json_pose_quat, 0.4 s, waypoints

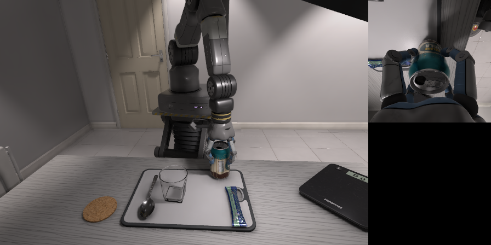R 291 204 81, 0 0 -100, -81 59 0, 58, tips 0 -37 123, 37 0 123, 0 34 123, -34 0 123. Camera 854 290 440, -87 -32 -38, -32 95 -6
{"arm": {"position": [0.291, 0.204, 0.081], "rotation": [0.002, -0.454, 0.891, 0.000], "gripper": 0.058, "thumb": [0.000, -0.037, 0.123], "index": [0.037, 0.000, 0.123], "middle": [0.000, 0.034, 0.123], "ring": [-0.034, 0.000, 0.123]}}

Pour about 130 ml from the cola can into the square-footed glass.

{"arm": {"position": [0.295, 0.202, 0.114], "rotation": [0.003, -0.406, 0.914, 0.002], "gripper": 0.044, "thumb": [0.000, -0.015, 0.116], "index": [0.006, 0.000, 0.110], "middle": [0.000, 0.006, 0.112], "ring": [-0.006, 0.000, 0.111]}}
